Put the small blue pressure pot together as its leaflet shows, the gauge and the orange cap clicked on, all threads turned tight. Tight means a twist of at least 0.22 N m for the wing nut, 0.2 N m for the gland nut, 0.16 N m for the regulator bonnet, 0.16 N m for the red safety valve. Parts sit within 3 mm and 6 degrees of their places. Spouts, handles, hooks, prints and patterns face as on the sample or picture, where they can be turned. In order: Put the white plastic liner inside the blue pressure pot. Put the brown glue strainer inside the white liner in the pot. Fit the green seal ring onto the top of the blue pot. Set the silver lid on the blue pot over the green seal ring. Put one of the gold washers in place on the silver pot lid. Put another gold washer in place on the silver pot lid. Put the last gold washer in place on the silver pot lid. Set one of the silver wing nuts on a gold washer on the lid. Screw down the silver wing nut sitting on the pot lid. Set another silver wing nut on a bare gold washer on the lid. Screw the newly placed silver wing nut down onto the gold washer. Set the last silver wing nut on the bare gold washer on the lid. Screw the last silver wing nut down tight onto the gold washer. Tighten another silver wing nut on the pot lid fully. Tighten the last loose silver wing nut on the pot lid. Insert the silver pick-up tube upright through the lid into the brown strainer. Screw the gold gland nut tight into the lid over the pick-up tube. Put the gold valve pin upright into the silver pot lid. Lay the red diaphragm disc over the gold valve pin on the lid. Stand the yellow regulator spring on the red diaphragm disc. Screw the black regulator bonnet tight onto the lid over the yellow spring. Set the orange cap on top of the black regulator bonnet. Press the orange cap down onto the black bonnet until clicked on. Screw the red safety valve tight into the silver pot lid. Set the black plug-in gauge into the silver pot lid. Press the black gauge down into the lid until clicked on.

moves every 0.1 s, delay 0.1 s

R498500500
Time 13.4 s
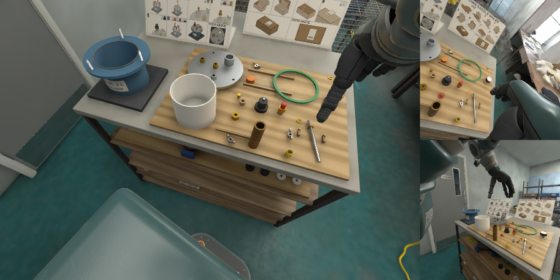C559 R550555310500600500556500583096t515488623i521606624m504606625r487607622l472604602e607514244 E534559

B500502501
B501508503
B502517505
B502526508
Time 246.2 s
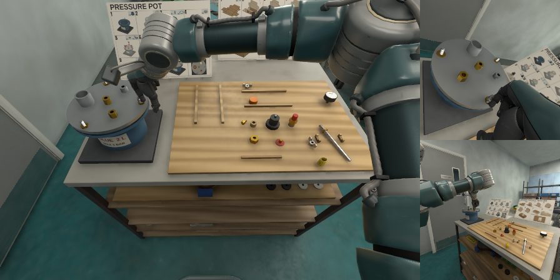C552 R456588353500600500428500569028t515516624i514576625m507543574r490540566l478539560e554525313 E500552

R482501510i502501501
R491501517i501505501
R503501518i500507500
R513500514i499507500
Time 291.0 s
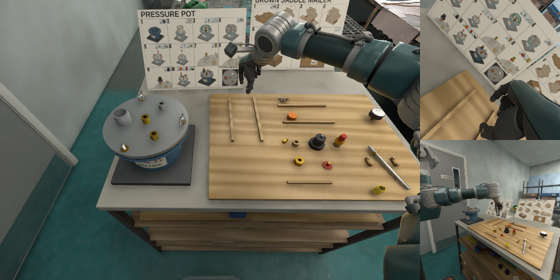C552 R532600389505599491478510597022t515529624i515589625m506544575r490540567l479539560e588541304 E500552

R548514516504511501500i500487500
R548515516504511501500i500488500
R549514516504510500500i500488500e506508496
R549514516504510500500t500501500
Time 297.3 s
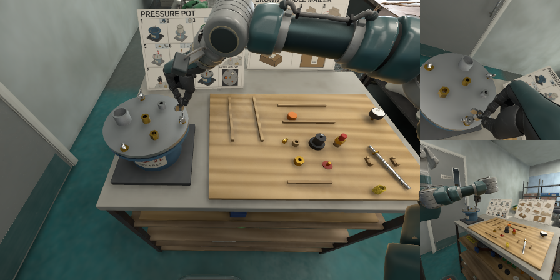C552 R480577344498600501416498555000t516540624i517553626m506545563r490543556l478541551e581531306 E500552

R454483472500486501500e468492512
R455485472500486500500e466489510
R456488472500486500500
R462502475500488501500
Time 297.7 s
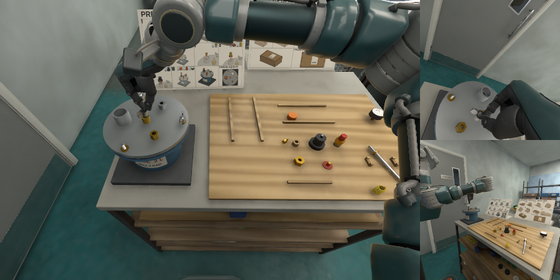C552 R461570332498600501406497535000t516540624i517553626m506545563r490543556l478541551e567527311 E500552

R470516480501490501500
R482525488501494501500
R491527494500497500500
R496524497
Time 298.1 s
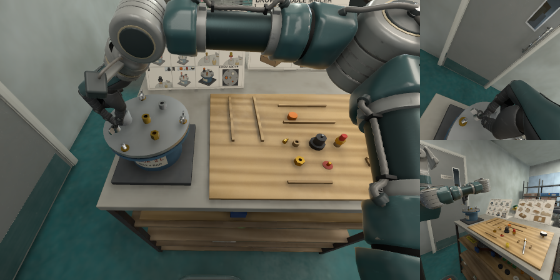C552 R448575323497600501402497521000t516540624i517553626m506545563r490543556l478541551e557530315 E500552

R498517498
R499508498
R500503498
hold
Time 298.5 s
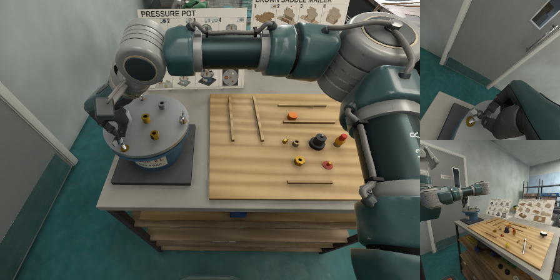C552 R447582322497600501402497520000t516540624i517553626m506545563r490543556l478541551e556534316 E500552

hold
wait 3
R500500500
hold
hold
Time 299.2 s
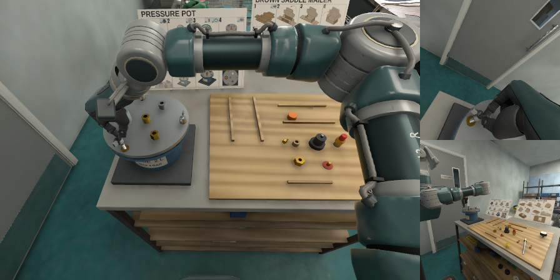C552 R448582323497600501402497520000t516540624i517553626m506545563r490543556l478541551e556535316 E500552

hold
R500504498e500500500
R501507498e502501500
R501507498e503502500
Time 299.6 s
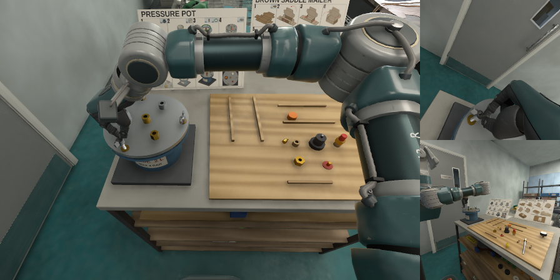C552 R448584323497600501402497520000t516540624i517553626m506545563r490543556l478541551e557535316 E500552

R500507498
R499507499
R499506499
hold
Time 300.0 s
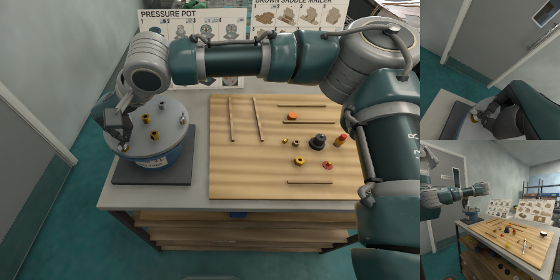C552 R448587322497600501402497520000t516540624i517553625m506545563r490543556l478541551e557536316 E500552

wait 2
R499502498500500499500t502507498i501493498
R500503498500500498500t500501500i500501500
R501503497t500499500
R502503497499500498500t500498500i500501500
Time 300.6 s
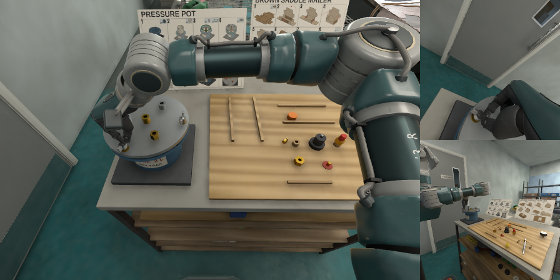C552 R448587322498600501402498520000t516539624i517555626m506545563r490543556l478541551e556536316 E500552

R502501498t501497500i500501500
R503500498t501496500i500501499
R503500498500500499500t500491500i499507498m500498503r500498503l500500502
R503500498t499487500i498513498m500497505r500499503l500499503
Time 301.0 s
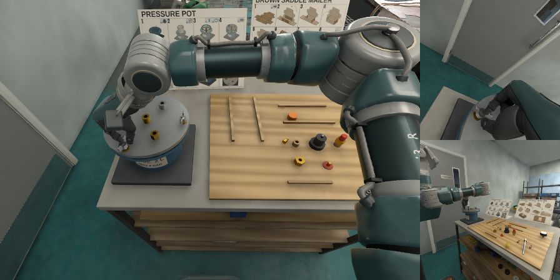C552 R450588322499600500402499520000t516537624i517559627m506545563r490543556l478541551e557536316 E500552

Rt499483500i498519497m500499507r500498506l501498506
Rt500486500i499515499m500500506r500500504
Ri500507501m500501506r500500502l500500503
Rt500496500i500500502r500500502l500500502
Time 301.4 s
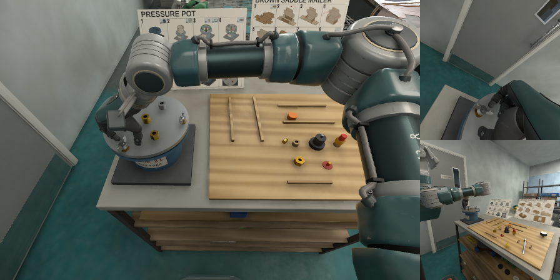C552 R451588322500600500402500520025t515520624i515578624m506543570r490541562l479539556e558535316 E500552

R501499499i500498501r500500502
R511499498l501499502
R520500497500502500500r500500502
R521500492500504500500
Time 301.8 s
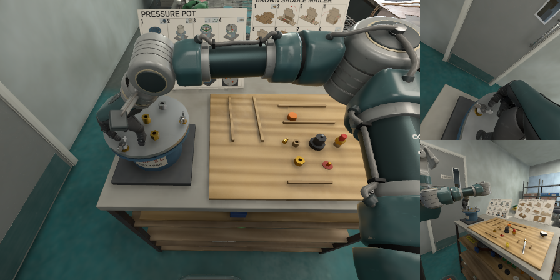C552 R453588321500600500402500520029t515516624i515577625m506543574r490541564l478539559e560536315 E500552

R515500485500504499500r500499501
R505500480500505499500i500495500r500499501
R496500478500505500500i501493500e495490499
R485501479500504500500i503493500
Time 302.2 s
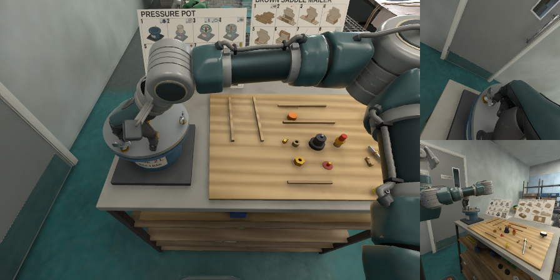C552 R459587316500600500404500529030t515516624i513580625m506543574r490540566l479539559e565532313 E500552

R478501485500504499500
R478501498499505499500
R483501509500506500500i501503501
R492501516500507500500i500505501
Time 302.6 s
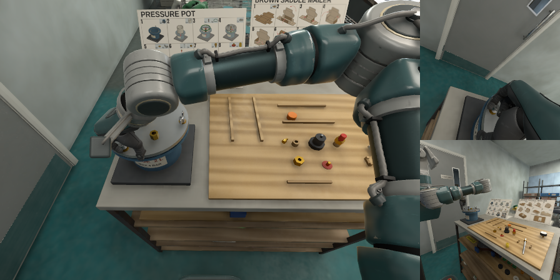C552 R453587313500600500406501535026t515516624i516571625m506543574r490540566l479539559e558531315 E500552

R501501517500507500500i500506501
R510500512500507500500i499506500
R517500506500507500500
R518500496501507499500i498502500
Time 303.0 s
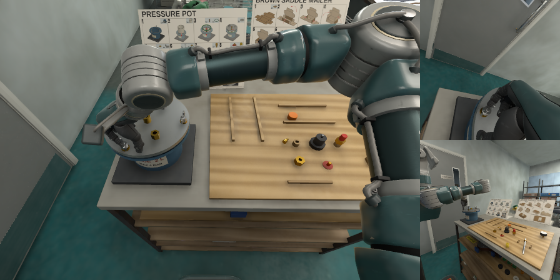C552 R454588319500600499411500545030t515516624i517579626m506543574r490540566l479539559e560531315 E500552

R514500487501507499500e509492496
R505500480500507500500i499495499e501492498
R496500477500507500500i500492499e489492500
R486500480500506499500i502490499
